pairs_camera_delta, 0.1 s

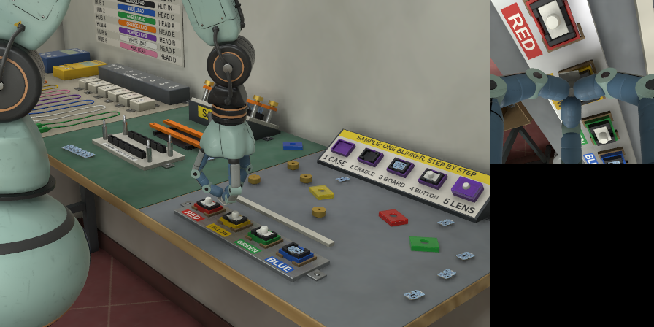R -36 60 1157, -5 90 42, 98 13 -16, 7, tips 0 -12 132, 10 5 132, -11 5 132. Base. Camera 1327, 0 -93 -36

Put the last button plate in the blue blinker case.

position x=+41 y=+17 z=-41 rotation rx=+0.0 ry=-5.9 rz=-2.8 grip=-7 thumb thumb_x=+0 thumb_y=+2 thumb_z=-1 index index_x=-2 index_y=-2 index_z=-2 middle middle_x=+2 middle_y=-1 middle_z=-1
